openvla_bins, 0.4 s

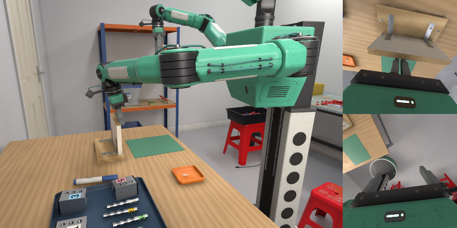R -79 -369 1302, -1 96 26, -17 -26 95, 110. L -206 32 924, 16 93 32, -36 -25 90, 6. Base. Camera 406, 1 -96 -26

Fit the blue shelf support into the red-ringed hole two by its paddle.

128 128 128 128 128 128 255 126 128 127 129 129 125 9 128 128 128
